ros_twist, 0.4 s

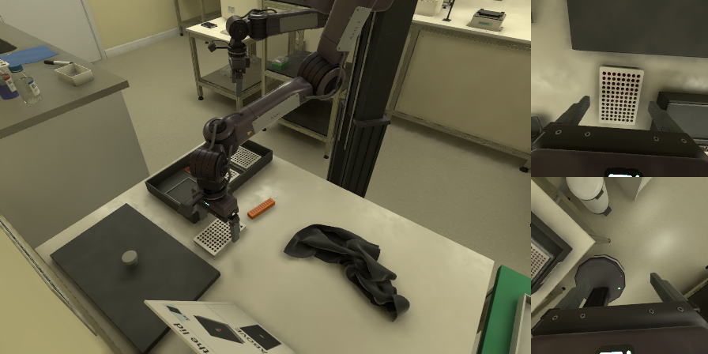R 310 -228 142, 7 0 -100, 0 -100 0, 110. L 443 352 43, 0 -1 -100, 64 -77 0, 106. Base. Camera 429 866 671, -15 -72 -67, -98 21 0

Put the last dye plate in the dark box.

right_twist: {linear: {x: 0.000, y: 0.000, z: 0.000}, angular: {x: 0.00, y: 0.00, z: 0.00}}
right_gripper: {position: 0.110}
left_twist: {linear: {x: 0.000, y: 0.000, z: -0.015}, angular: {x: 0.00, y: 0.00, z: 0.00}}
left_gripper: {position: 0.106}
cmd_vel: {linear: {x: 0.000, y: 0.000}, angular: {z: 0.000}}
